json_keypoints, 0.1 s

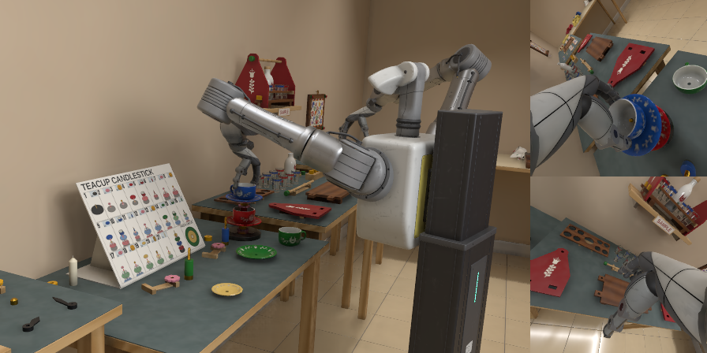R 503 -487 331, 0 0 -100, 100 0 0, 104, tips 9 -10 133, 25 112 135, 7 113 135, -11 113 131. L 654 -21 184, 13 10 -99, -2 99 10, 70, tips 11 -6 134, 26 -92 135, 7 -92 135, -11 -47 60. Base. Camera -585 1363 570, 63 -76 -19, -76 -65 5
{"right": {"points": [502.8, -487.2, 450.6, 440.8, -486.9, 330.7, 564.5, -487.0, 330.5], "thumb": [8.8, -10.0, 133.1], "index": [24.9, 112.3, 134.9], "middle": [6.5, 112.7, 135.3], "ring": [-11.4, 113.1, 131.3]}, "left": {"points": [638.3, -33.3, 302.6, 652.8, 24.0, 188.9, 655.0, -65.4, 179.7], "thumb": [11.3, -6.0, 133.8], "index": [25.6, -92.3, 135.4], "middle": [7.2, -91.7, 135.5], "ring": [-10.7, -46.9, 60.3]}, "base": [0.0, 0.0, 0.000]}

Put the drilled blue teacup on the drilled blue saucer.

{"right": {"points": [502.6, -487.3, 450.6, 440.6, -487.1, 330.6, 564.3, -487.2, 330.5]}, "left": {"points": [636.3, -30.8, 303.1, 659.1, 15.5, 188.5, 647.9, -58.3, 181.0], "thumb": [10.3, -30.7, 131.8], "index": [24.7, -79.6, 134.5], "middle": [7.1, -80.2, 134.0], "ring": [-10.7, -46.9, 60.2]}, "base": [0.0, 0.1, 0.000]}
